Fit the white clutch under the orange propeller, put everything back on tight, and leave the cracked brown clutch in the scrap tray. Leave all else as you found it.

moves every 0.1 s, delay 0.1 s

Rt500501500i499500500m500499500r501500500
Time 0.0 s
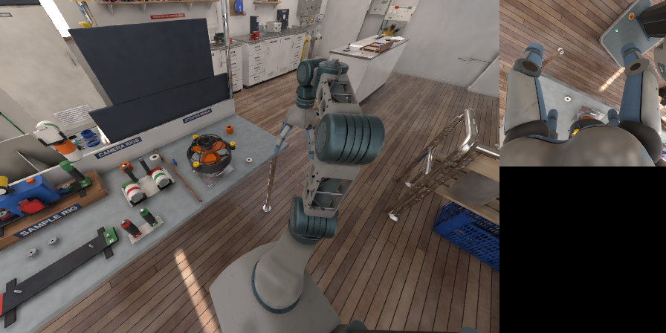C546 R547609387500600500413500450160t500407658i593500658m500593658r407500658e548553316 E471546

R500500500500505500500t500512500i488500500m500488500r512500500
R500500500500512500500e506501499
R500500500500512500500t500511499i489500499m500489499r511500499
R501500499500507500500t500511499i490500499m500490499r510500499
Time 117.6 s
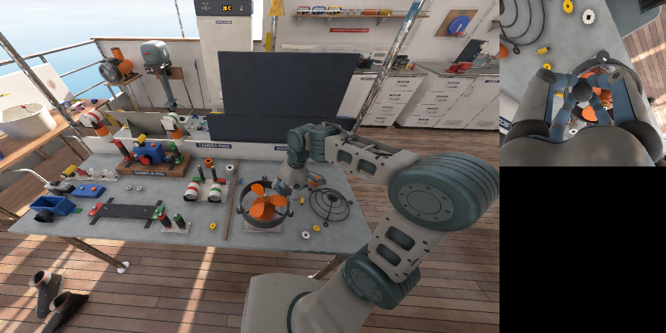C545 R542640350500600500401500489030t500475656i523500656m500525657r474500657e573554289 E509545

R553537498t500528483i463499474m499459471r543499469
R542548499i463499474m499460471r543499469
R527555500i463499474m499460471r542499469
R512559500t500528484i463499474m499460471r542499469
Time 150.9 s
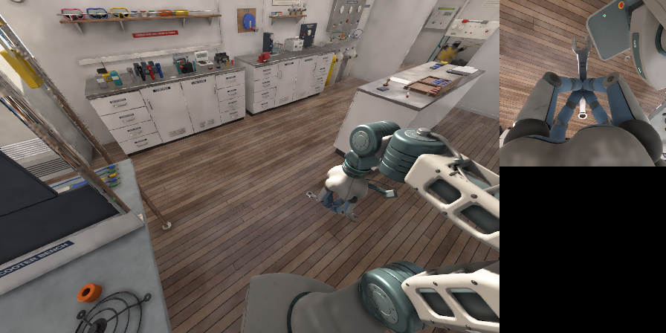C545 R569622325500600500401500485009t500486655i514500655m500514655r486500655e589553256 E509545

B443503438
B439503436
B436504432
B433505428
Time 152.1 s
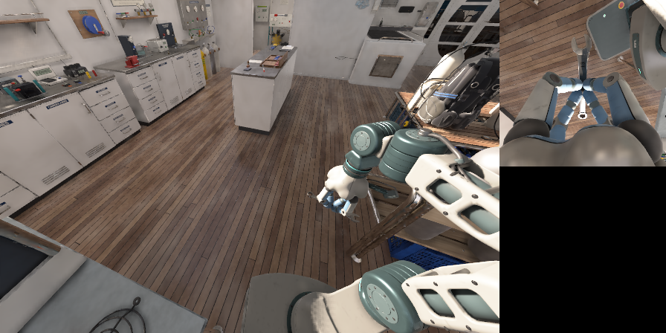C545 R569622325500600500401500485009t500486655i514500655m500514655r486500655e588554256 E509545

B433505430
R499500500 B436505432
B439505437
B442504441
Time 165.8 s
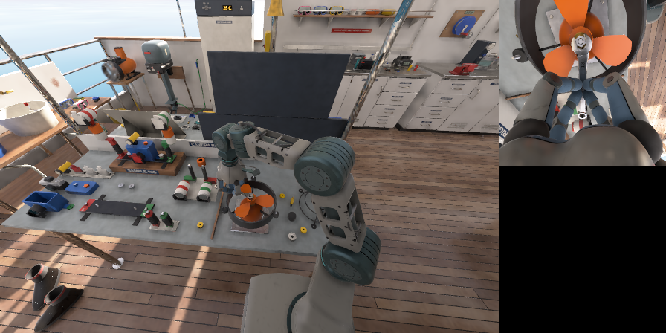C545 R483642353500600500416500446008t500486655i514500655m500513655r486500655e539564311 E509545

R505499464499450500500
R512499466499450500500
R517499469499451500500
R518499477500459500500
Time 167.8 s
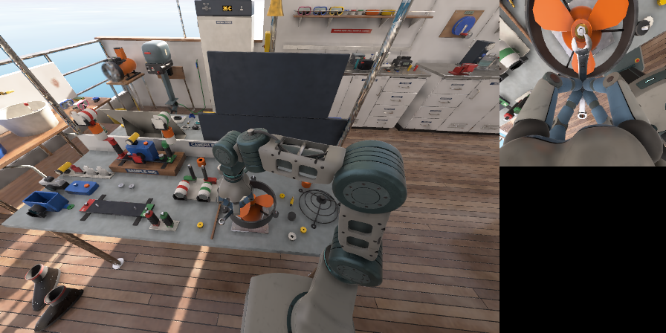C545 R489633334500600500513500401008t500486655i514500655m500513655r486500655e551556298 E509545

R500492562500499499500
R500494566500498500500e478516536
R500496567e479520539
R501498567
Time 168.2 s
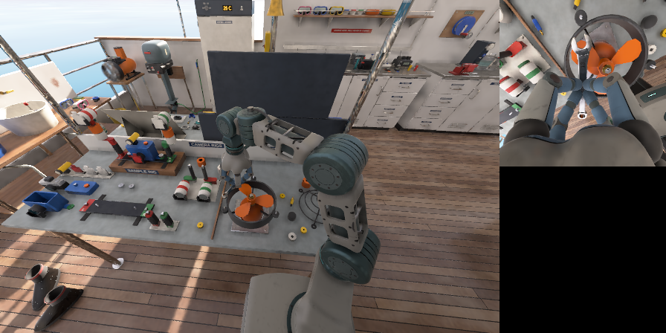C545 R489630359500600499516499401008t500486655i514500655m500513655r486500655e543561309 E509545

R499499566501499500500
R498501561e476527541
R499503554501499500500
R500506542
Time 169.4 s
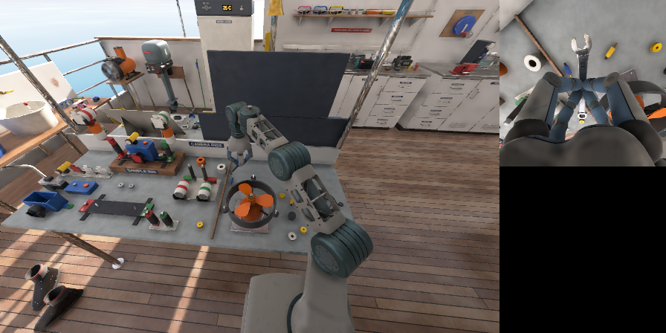C545 R488647398500600500518500402008t500486655i514500655m500513655r486500655e529587340 E509545

R500561499e503529499
R501558500
R500549500
R500535500
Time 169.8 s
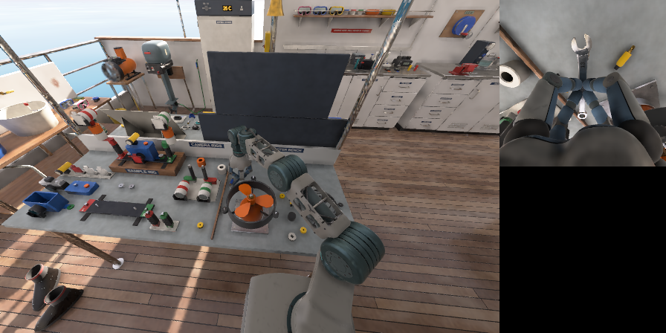C545 R488673398500600499518499402008t500486655i514500655m500513655r486500655e530600340 E509545

R500524500
R500516500
R500513499
R500507500
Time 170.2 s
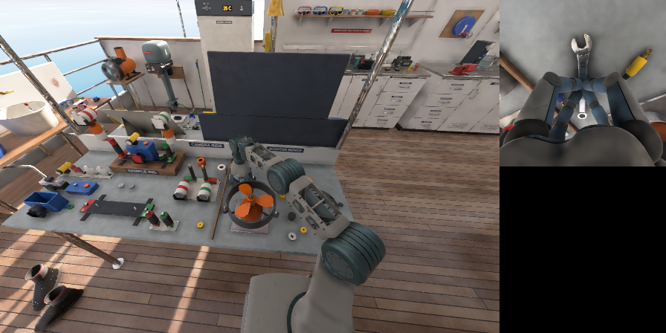C545 R488683398500600500518500402008t500486655i514500655m500513655r486500655e530605341 E509545

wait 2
Rr523500486
Rt500508495i485500491m500486491r515500491
R500500500t500497500i500500499m500501499r500500499
Rt500489502i511500502m500512502r489500502
Rt500487503i514500503m500514503r487500503
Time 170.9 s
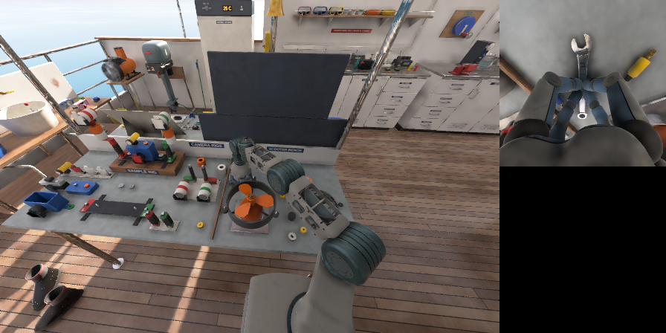C545 R488684398500600500518500402009t500485655i514500655m500513654r486500655e530606341 E509545

Rt500489503i514500504m500513504r486500504
R500500500t500495502i507500502m500506502r494500502
R501500500i504500501m500502501
R501497500
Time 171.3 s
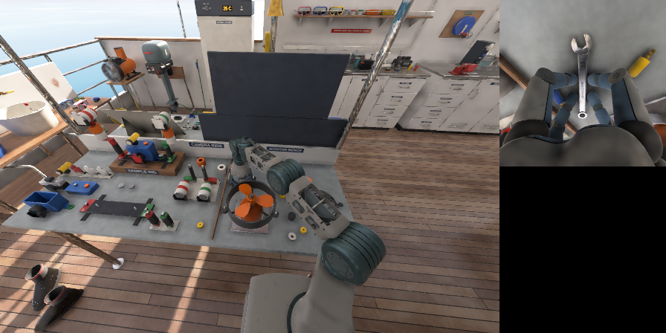C545 R488683398500600500518500402034t500473658i526500657m500526657r473500658e530606341 E509545

R501493500t500499500
R500484500t500500499i499500500r501500500
R500479500t500501500
R500485500t500501500m500499500
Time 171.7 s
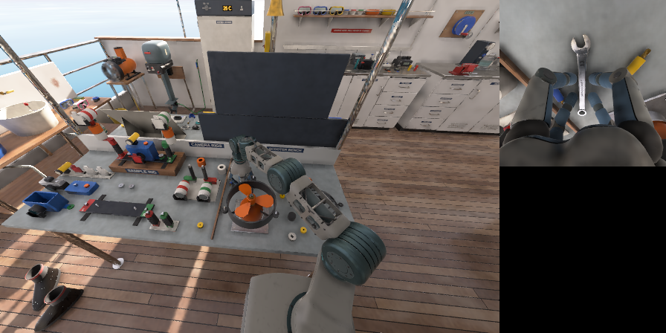C545 R488680398500600500518500402036t500472658i528500658m500527658r473500658e530604340 E509545

hold
hold
hold
R499489500t500507500i493500500m500493500r507500500e500498499
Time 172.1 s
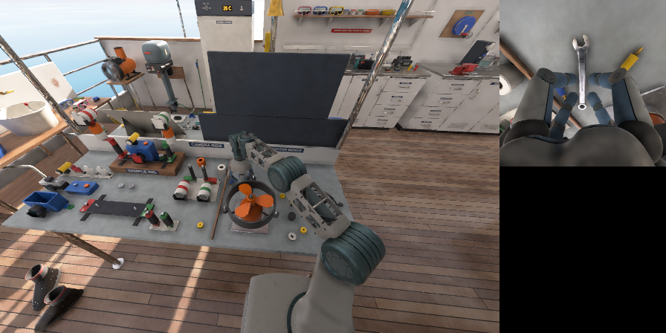C545 R489676398500600500518500402034t500473658i527500658m500526658r474500658e530602340 E509545

R499475500t500513500i487500500m500487500r513500500e500493499
R500460500t500510500i490500500m500490500r510500500e500486499
R500452500500502500500t500504498i493500497m500493497r507500497e499479499
R500458499500512499500t500503499i496500499m500496499r504500499e496476497
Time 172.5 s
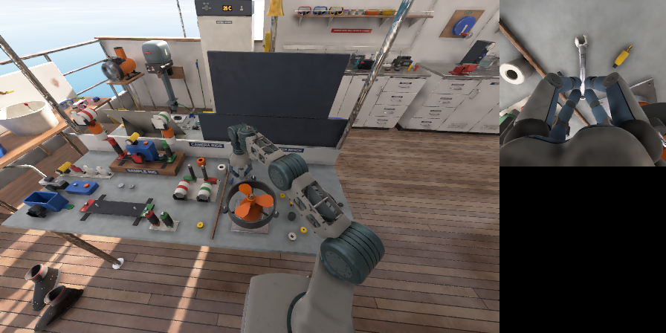C545 R488664398500600500518500402012t500484658i516500658m500516658r484500658e530598340 E509545

R500469499500525499500t500504499i495500498m500495498r505500498e495474496
R501475496500539500500t500505499i495500498m500495498r506500498e498475496
R503476493499550500500t500501501i500500501m500500501r500500501e503478494
R504475489500555500500t500501499i498500499m500498499r502500499e503478491
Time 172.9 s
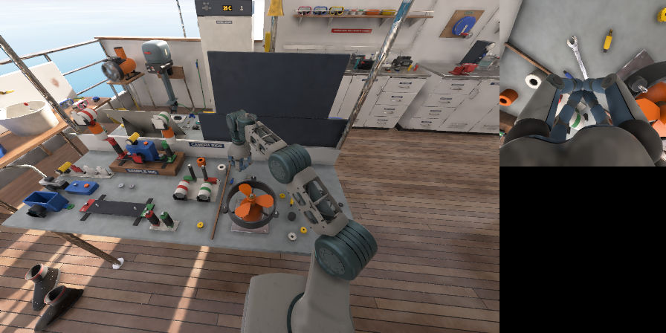C545 R489651397500600500475500403005t500488657i512500656m500512656r488500656e530588338 E509545

R504478485500557500500t500499501i502500501m500502501r498500501e505480489
R504481483500557500500i500500501m500501501r500500501e508483486
R506483481499556500500e510484487
R506486478499556500500e512483484
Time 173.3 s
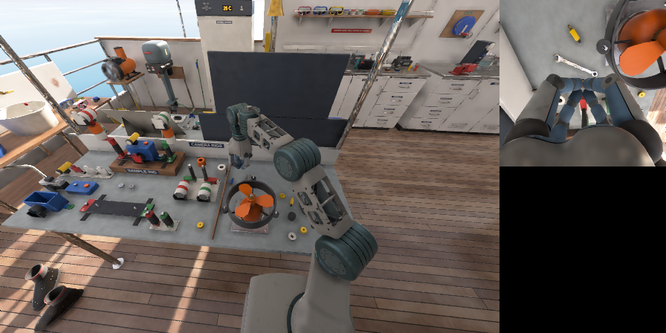C545 R490642391500600500412500453008t500487658i513500657m500514657r487500658e532580333 E509545

R506489476500556500500e512484481
R507492475500557500500e514488481
R508495475499557500500e515488482
R508497474499556500500e513488483
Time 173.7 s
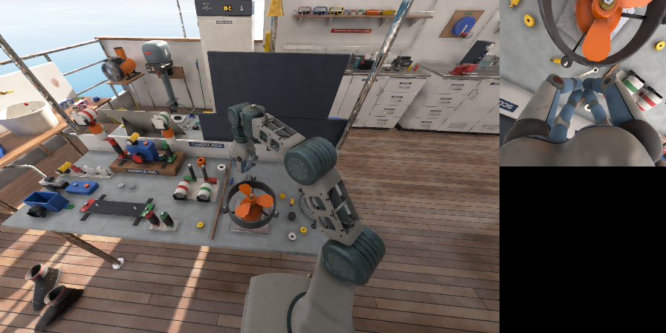C545 R493637381500600501406500533008t500486658i513500658m500514658r487500658e538573325 E509545

R507498473499556500500
R507499473500556500500
R507500473500557500500
R507501474499557500500
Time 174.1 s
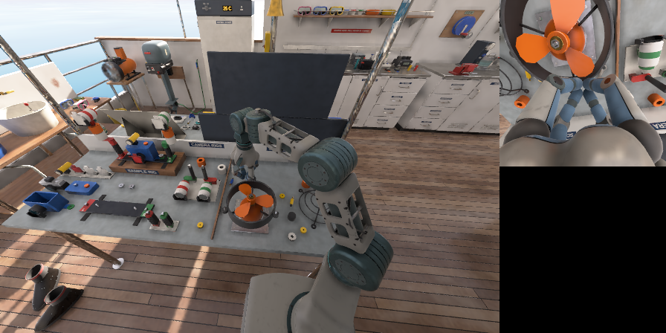C545 R496637369500600501460500592008t500486658i513500658m500514658r487500658e543568317 E509545

R507501475499556500500
R507500477500556500500
R506500478500557500500
R505500480500557500500e511495487
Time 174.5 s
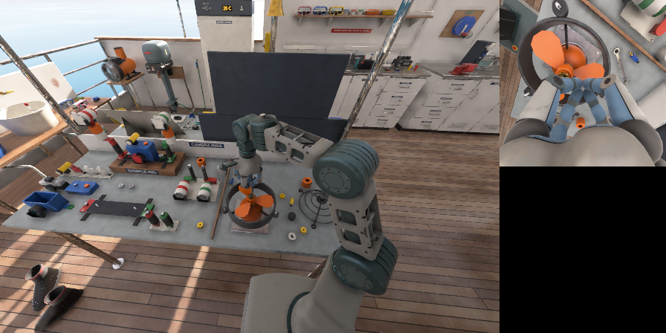C545 R499637359501600500540499592008t500486658i513500658m500514658r487500658e549563309 E509545

R505500482500557500500e509497487
R504499485500556500500e508497489
R504499488500555500500e506497492
R503499492500551501500e505500494
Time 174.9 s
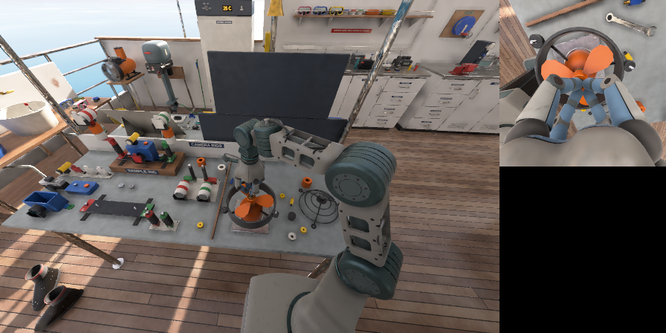C545 R501637352501600500595499533008t500486658i513500658m500514658r487500658e553561304 E509545

R502499495500544501500e504500496
R501499497500531500500
R499500499500519500500
R500500500499509500500
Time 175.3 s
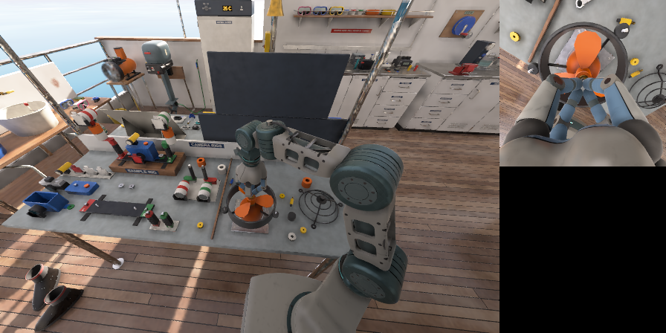C545 R502637350500600500597500477008t500486658i513500658m500514658r487500658e554561301 E509545

hold
R500500500500500500500
hold
R500500500
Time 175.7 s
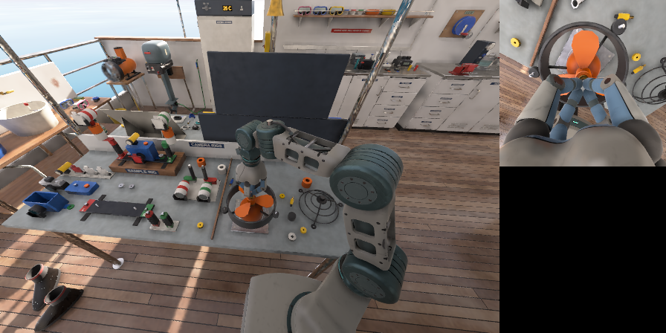C545 R502637350500600500596500473008t500486658i513500658m500514658r487500658e554561302 E509545

R500501501
R500507501
R500512500
R501514499
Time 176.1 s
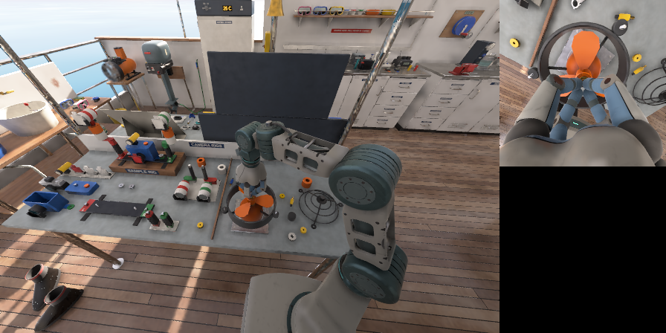C545 R502639350500600500596500473008t500486658i513500658m500514658r487500658e554561302 E509545

R501513500500496500500
R500508500500475500500
R500504500500453500500m500499500
R500503500500441500500
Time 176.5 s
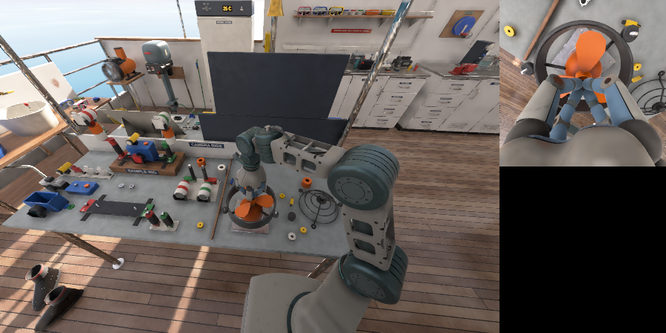C545 R502642350500600500600500496009t500486658i513500658m500514658r487500658e553562302 E509545

R500503500500439500500t500501499r500500499
R499503500500438500500m500498499
R499503500499438500500
R499503500499438500500
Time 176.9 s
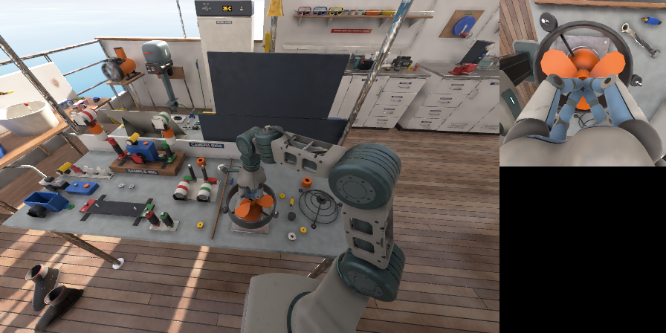C545 R502642350500600500566500575008t500487657i513500658m500514658r486500657e554561302 E509545

R499503500500438500500m500497499e499504500
R499503500500438500500
R499502499500438500500r502500499
R499502500500438499500t500501500m500496498
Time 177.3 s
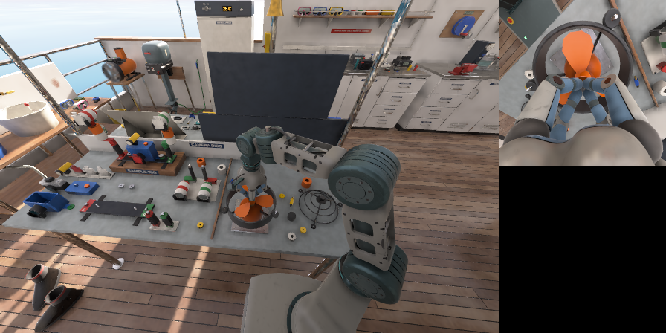C545 R502643350500600500484500599009t500487657i514500658m500515658r485500658e553561302 E509545

R499502500500438499500i499500499r503500499
R499502500499439500500m500496498
R499502500499438500500i498500499m500496498r504500499
R499502499500438500500
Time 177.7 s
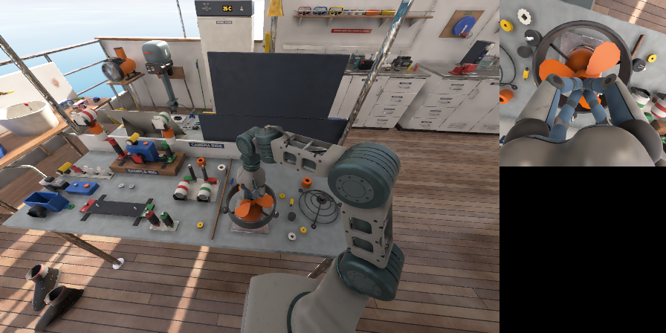C545 R502643350500600500413500549009t500486658i514500657m500514658r486500658e553561302 E509545

R499502499500438500500
R499502500500438500500t500503499m500496499r504500499e499504500
R499502500500438500500r505500499
R499502499500438500500
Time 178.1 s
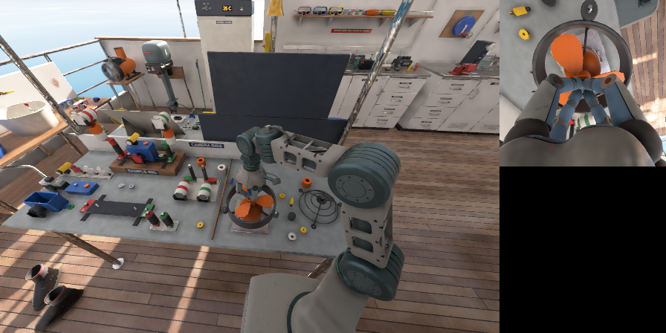C545 R502642350500600500407500463009t500486658i514500658m500514658r486500658e553560302 E509545

R499502499500438500500m500495498r505500498
R499502499500438500500
R499502499500438500500t500504498
R499502499500438500500i497500499r504500497
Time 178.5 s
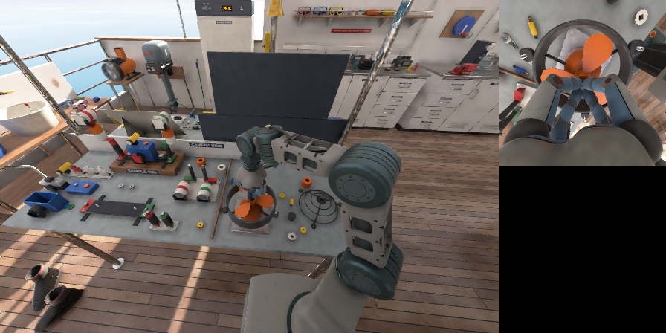C545 R502642350500600500471500404009t500486658i514500658m500513658r487500658e554560302 E509545

R499502499500443500500t500505498
R499502499500463500500
Ri496500499
hold
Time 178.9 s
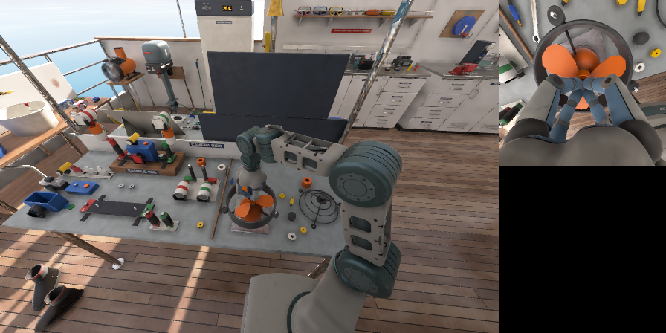C545 R502642350500600500535500406008t500486658i514500658m500513658r487500657e554560302 E509545

Rt500505498
Rm500495497
R499497499i495500498r503500499
R499493499500503500500
R499494499500522500500t500504498r502500500
R500497500500543500500t500499500i499500499m500499500r499500501e499503500
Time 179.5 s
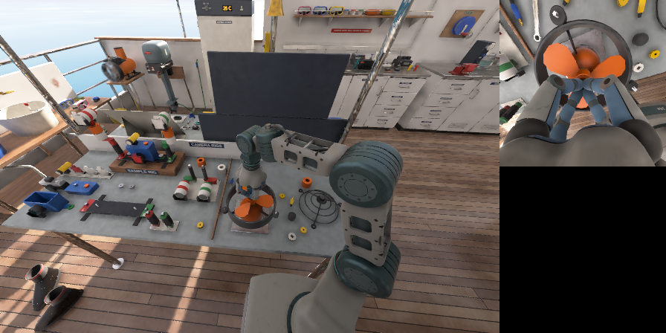C545 R502641350500600500534500406004t500489657i512500658m500512657r488500657e554559302 E509545

R500499501500554500500i500500499m500501500
R500500500500556500500t500499500m500501501r499500500
R500500500500557500500
R500500500500557500500i500500501
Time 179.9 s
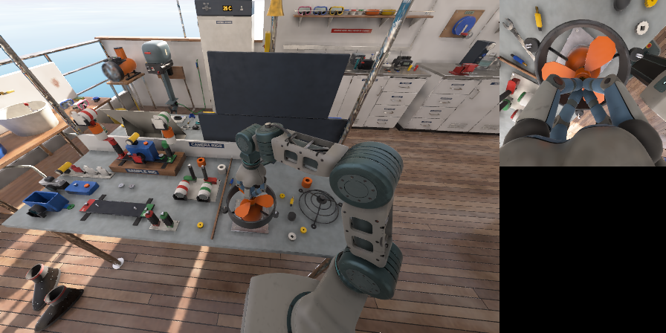C545 R502640350500600500465500406007t500487657i513500657m500513657r487500658e554560302 E509545

R500500500500556500500i500500501
R500500500500556500500i499500500
R500500500500556500500i500500499
R500500500500556500500e500505499
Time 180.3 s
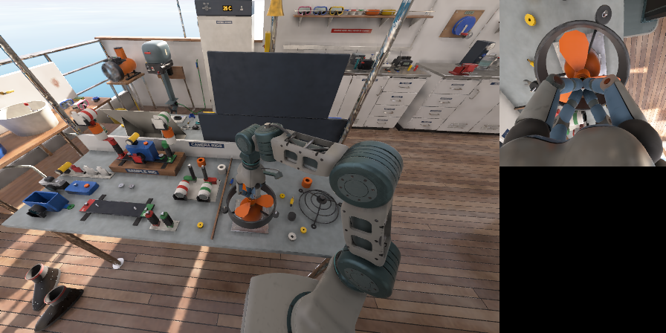C545 R502640350500600500407501463007t500487657i513500658m500513658r487500657e554559302 E509545

R500500500500556500500
R501500500500557501500
R500500500500556501500
R500500500499556500500
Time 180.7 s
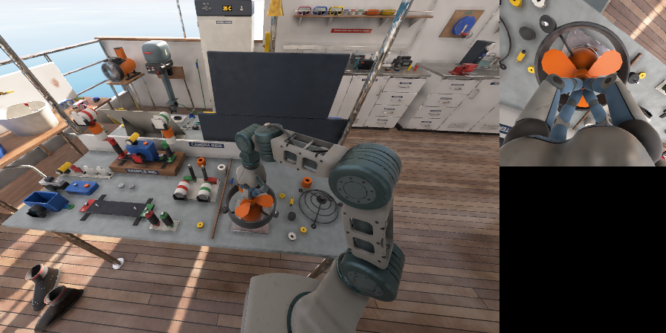C545 R502640350500600500410500543007t500487657i513500657m500513658r487500657e554560302 E509545

R500500500500556500500
R500500500500557500500
R500500500500557500500
R500500500500556500500
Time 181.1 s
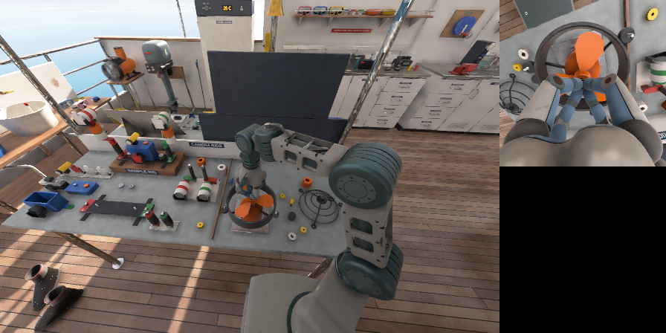C545 R502640350500600500470500596007t500487657i513500657m500513658r487500657e554560302 E509545

R500500500500556500500
R500500500500556500500
R501500500500556500500e501503499
R500500500501556500500
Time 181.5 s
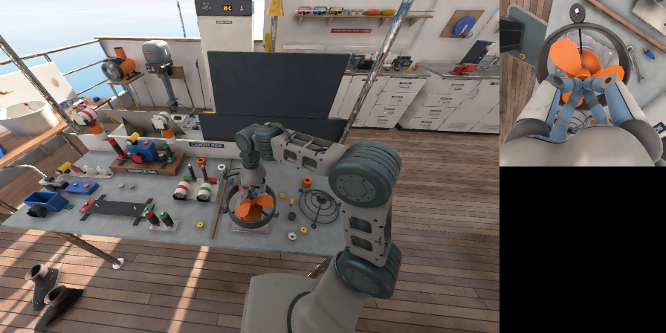C545 R502640350501600500550500587007t500487657i513500657m500513658r487500657e553560302 E509545

R501499499501557500500
R500500500500557500500
R500500501500556500500
R500501500500552500500
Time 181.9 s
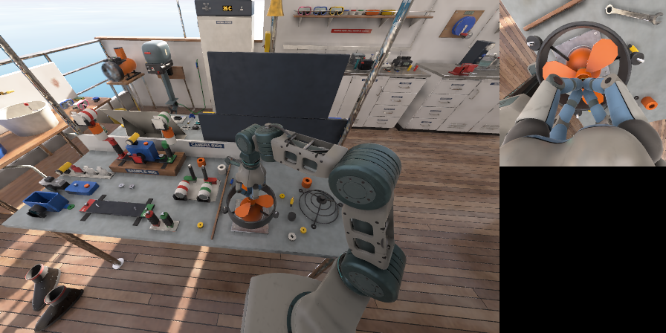C545 R502640350501600500598500522007t500487657i513500657m500513658r487500657e554561302 E509545

R500505500501533500500
R500509500500509500500
R500507500500478500500
R500504500500453500500
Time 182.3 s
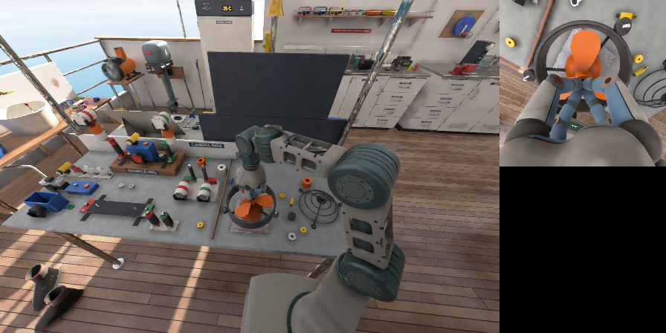C545 R502642350501600500597499474007t500487657i513500657m500513658r487500657e553561302 E509545

R499503500500440500500e500503499
R499503500499437500500
R499503500499437500500
R499503500500438500500i499500501m500499499
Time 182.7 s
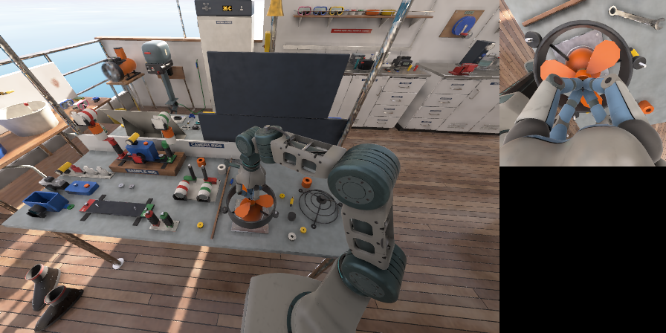C545 R502642350501600500588499548008t500487657i514500657m500514658r487500657e553561302 E509545

R499503500500438500500m500498499
R499502500499437500500
R499503500499437500500m500497499r501500500
R500502500500438500500m500496499
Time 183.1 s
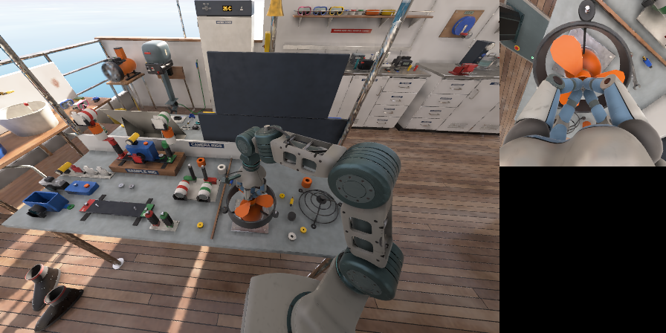C545 R502642350500600500518500598009t500487657i514500658m500515658r486500658e553560303 E509545

R500502500500438500500t500501500m500496498r502500499
R499502500500438500500i498500499r503500499e499504500
R499502500500438500500t500501500m500496498
R499502499500437500500r504500499
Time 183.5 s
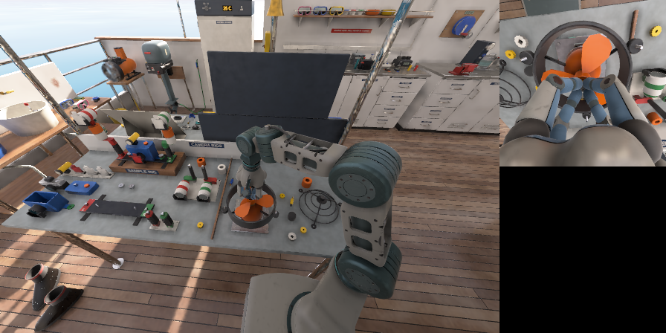C545 R502642350500600500435500576009t500486658i514500658m500514658r485500658e554560302 E509545

R499502500500437499500i498500498m500496498
R499502500500438499500r505500498
R499502500500438500500t500502499m500495498
R499502500499437500500
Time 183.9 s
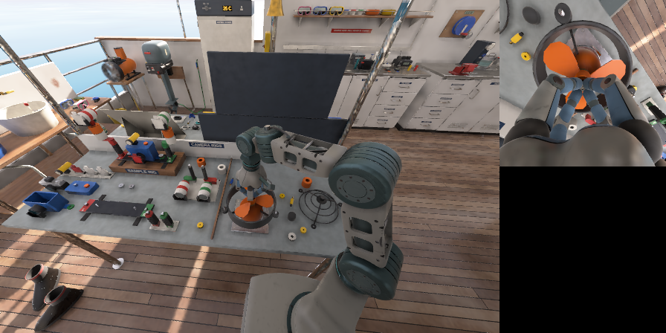C545 R502642350500600500400500497009t500486658i514500658m500514657r485500658e553560302 E509545

R499502499499437500500t500503499r505500498
R499502499500438500500i497500499
R499502499500438500500
R499502499500438500500t500504499r505500498e498504500
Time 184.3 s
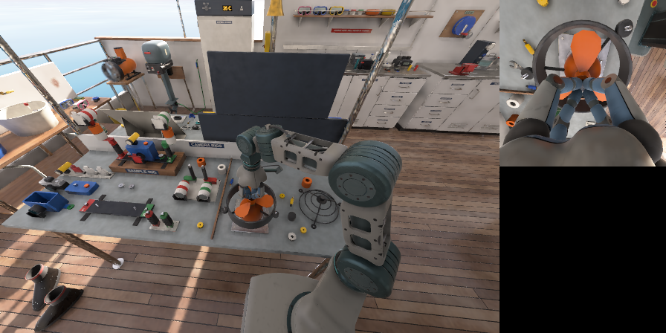C545 R502642350500600500440500420009t500486658i514500658m500513657r486500658e554560302 E509545

R499502499500437500500r505500497
R499501499500441500500t500504498r505500497
R499497499500462500500i496500498
R499493499500489500500
